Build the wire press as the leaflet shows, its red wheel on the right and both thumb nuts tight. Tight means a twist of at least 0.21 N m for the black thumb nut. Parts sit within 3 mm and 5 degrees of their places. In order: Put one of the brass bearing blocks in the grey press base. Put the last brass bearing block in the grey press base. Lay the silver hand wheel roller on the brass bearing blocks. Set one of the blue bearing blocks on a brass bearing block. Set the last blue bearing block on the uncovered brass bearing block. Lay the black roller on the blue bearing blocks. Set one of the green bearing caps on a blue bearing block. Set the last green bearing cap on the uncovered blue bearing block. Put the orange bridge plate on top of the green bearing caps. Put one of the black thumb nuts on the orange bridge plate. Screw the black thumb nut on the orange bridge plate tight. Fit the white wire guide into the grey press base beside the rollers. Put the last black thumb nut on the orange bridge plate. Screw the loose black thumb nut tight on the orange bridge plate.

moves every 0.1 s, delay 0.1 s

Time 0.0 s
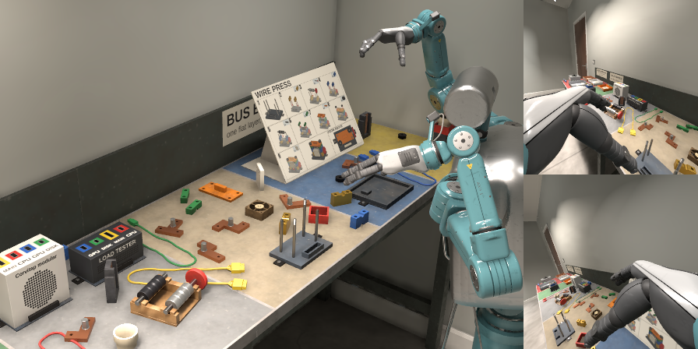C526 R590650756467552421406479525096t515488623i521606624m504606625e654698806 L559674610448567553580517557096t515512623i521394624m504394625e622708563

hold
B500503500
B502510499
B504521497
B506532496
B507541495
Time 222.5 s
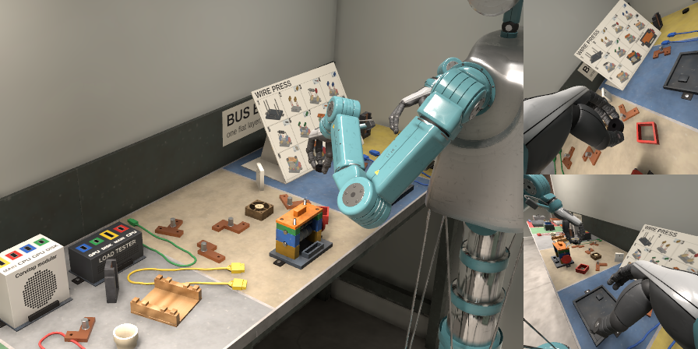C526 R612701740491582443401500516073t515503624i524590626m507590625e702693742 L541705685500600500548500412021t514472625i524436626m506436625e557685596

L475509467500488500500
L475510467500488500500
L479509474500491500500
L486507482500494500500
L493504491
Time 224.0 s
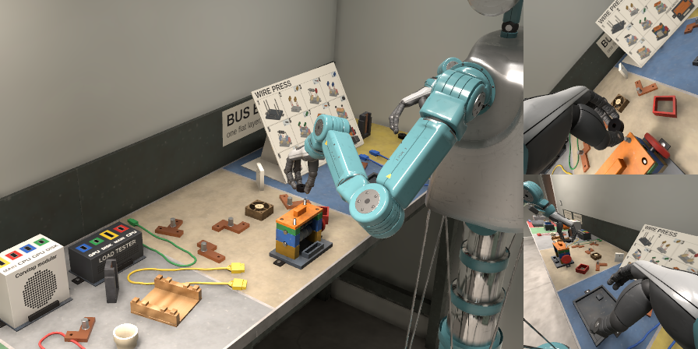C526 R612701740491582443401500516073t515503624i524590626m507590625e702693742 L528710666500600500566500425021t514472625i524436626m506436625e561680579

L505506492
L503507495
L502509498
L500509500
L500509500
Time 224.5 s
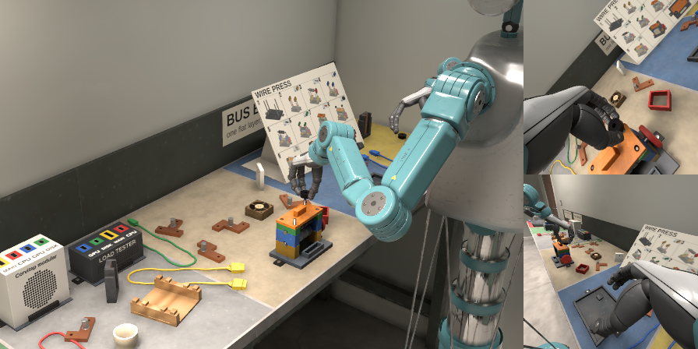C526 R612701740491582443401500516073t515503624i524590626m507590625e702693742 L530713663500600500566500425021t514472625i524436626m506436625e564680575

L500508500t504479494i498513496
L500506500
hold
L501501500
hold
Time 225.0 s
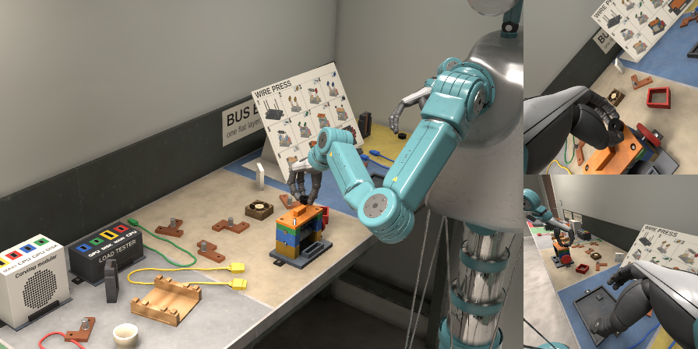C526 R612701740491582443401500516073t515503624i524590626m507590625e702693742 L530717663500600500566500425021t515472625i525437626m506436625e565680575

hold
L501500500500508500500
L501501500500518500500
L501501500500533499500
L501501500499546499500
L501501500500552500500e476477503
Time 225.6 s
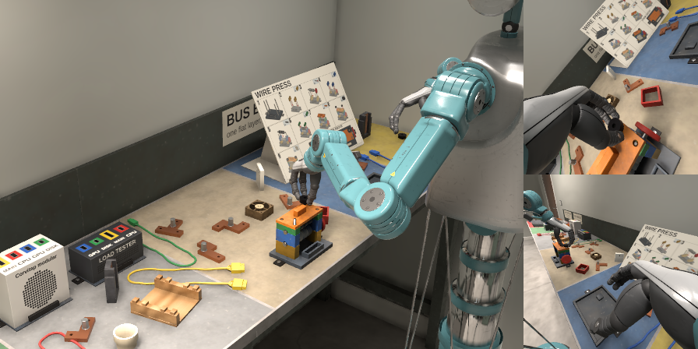C526 R612701740491582443401500516073t515503624i524590626m507590625e702693742 L530717663500600500545500411021t515472625i525437626m506436625e561674572

L501501499500553500500
L501501499500553500500
L500501499500554499500
L500501499500555499500
L500501499500555500500
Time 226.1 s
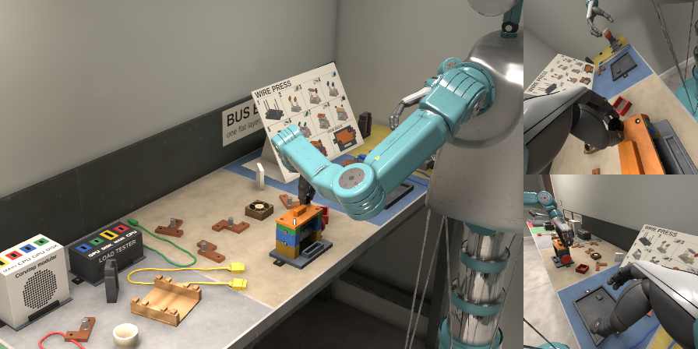C526 R612701740491582443401500516073t515503624i524590626m507590625e702693742 L530717663500600500455500411021t515472625i525437626m506436625e550669580

L500501499499554501500
L500501500499554501500
L500501500499554500500e482485542
L500501500500550500500e481475534
L500501499500532500500t501479494
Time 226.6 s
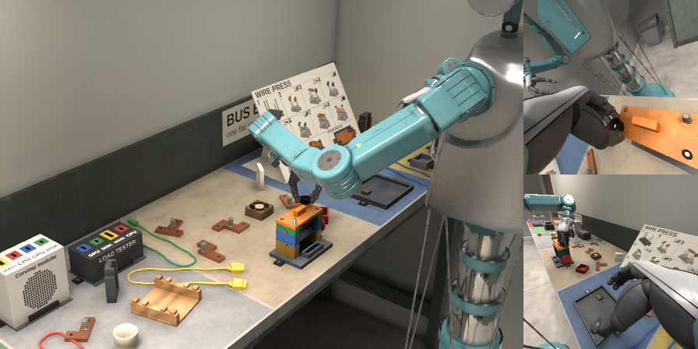C526 R612701740491582443401500516073t515503624i524590626m507590625e702693742 L530717663500600500401500487021t516473625i525437626m506436625e541668604

hold
hold
hold
L500500500500497500500t501489497i498507498m500504498e498497498
L499499501500494500500t501500500i500499500m500501500e497494495
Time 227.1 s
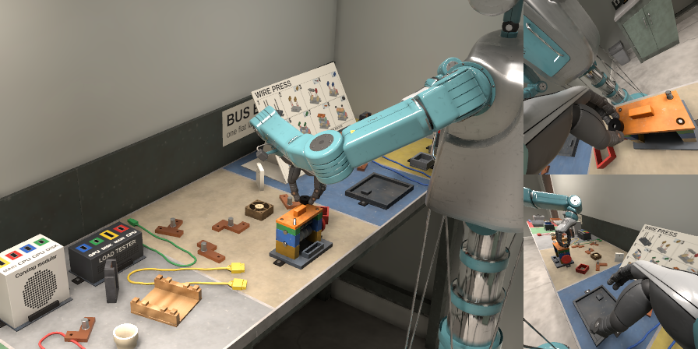C526 R612701740491582443401500516073t515503624i524590626m507590625e702692742 L530717663500600500401500515021t515473625i525437626m506436625e538663609

L499498501500488500500t500501500m500499500e497492491
L499497500500481501500t501501500i500499500m500499500
L500497500500467500500t501502500i500499500m500498500
L500497500500454500500t501503500i500498500m500498500
L499497499500447500500t500504500i499493499m500495500
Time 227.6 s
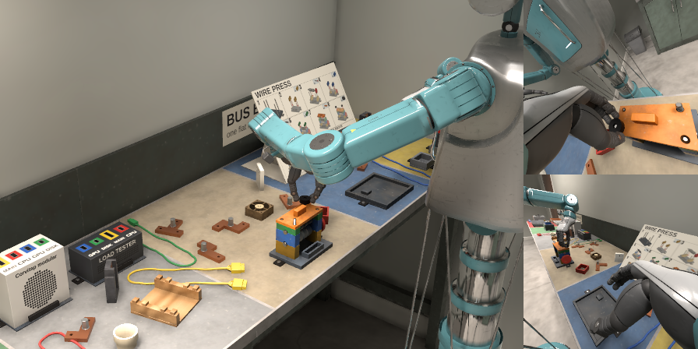C526 R612701740491582443401500516073t515503624i524590626m507590625e702693742 L530716663500600500401500485026t515475625i525434626m506433625e537661602

L500497499501445500500t500502500i499495499m500496500
L500498499501445500500m500498500
L500498499501446500500t500499500i499500500
L500499500501450500500
L501500500501454500500i500501500
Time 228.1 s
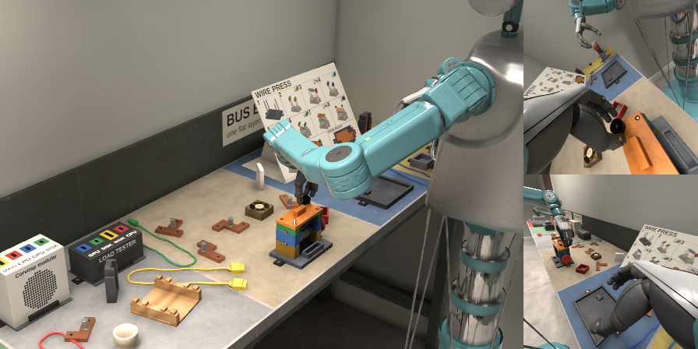C526 R612701740491582443401500516073t515503624i524590626m507590625e702693742 L529715662500600499456499410034t515478625i524429625m506429625e544657578

L502501500500457500500
L502500500500459500500
L501499500501459500500
L501500500501456500500e504509499
L500500501501453500500
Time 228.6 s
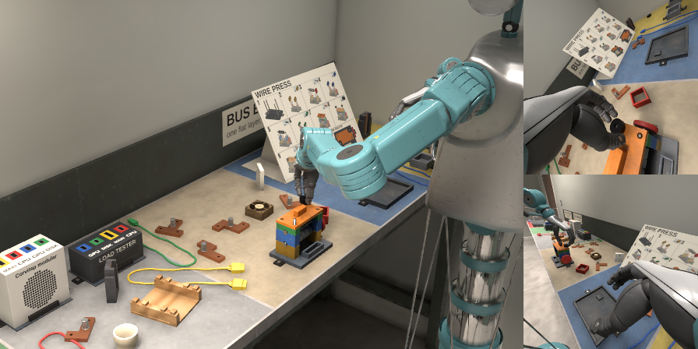C526 R612701740491582443401500516073t515503624i524590626m507590625e702693742 L530715662500600499531499405032t515477625i524430625m506429625e548653569

L499500501501449500500
L498500501500446500500
L499501500500445501500
L500502500500445501500
L501502500499458500500
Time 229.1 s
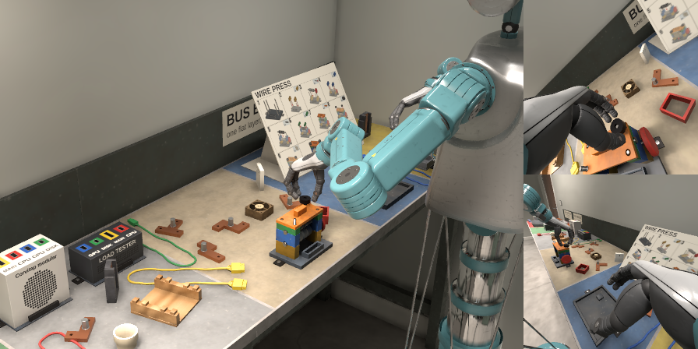C526 R612701740491582443401500516073t515503624i524590626m507590625e702693742 L530715662500600501594500465032t515477625i524430625m506429625e551670580

L501501500499479500500
L500501500
hold
hold
L500502500499505499500t500495500i500504500m500504500
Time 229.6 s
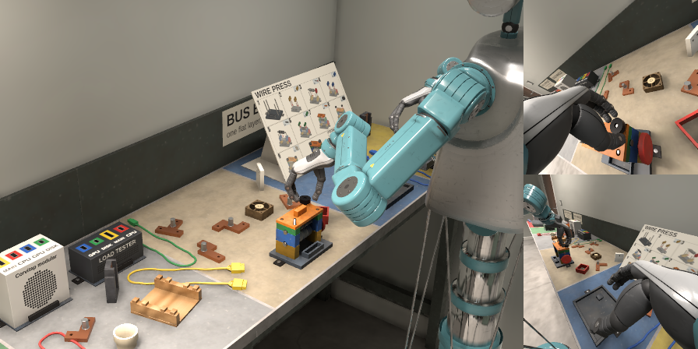C526 R612701740491582443401500516073t515503624i524590626m507590625e702693742 L530715662499600501600501503032t515477625i524430625m506429625e553679590

L500504500500510499500t500493500i500505500m500505500
L500504499500514500500i500505500m500505500e497487484
L500502500500520500500t500494500i499500500m500505500
L500501500500533500500t500495498i499503499m500502499
L500501500500546500500t500488496i499507498m500504498
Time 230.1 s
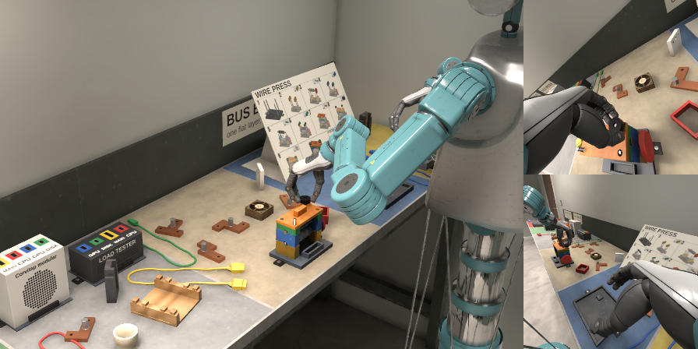C526 R612701740491582443401500516073t515503624i524590626m507590625e702693742 L530716662500600500599500483024t515472625i524433626m506434626e552674585

L500501500500553500500t501481493i499511497m500508496
L500501500500553499500t501480494
L500500500501548499500t501481494m500509497
L501500500501543499500e490468494
L500500500501541500500
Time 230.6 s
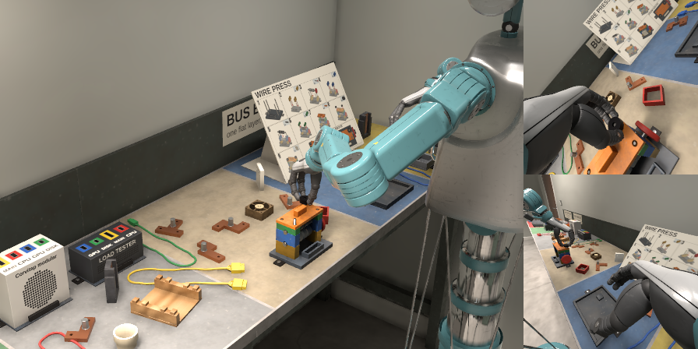C526 R612701740491582443401500516073t515503624i524590626m507590625e702693742 L530717662500600499551499414021t515470624i524434625m506434625e549655570

L500500500500539500500
L500500500500539500500e491497511
L500501501500541500500
L500500501500545499500
L501500501500549499500
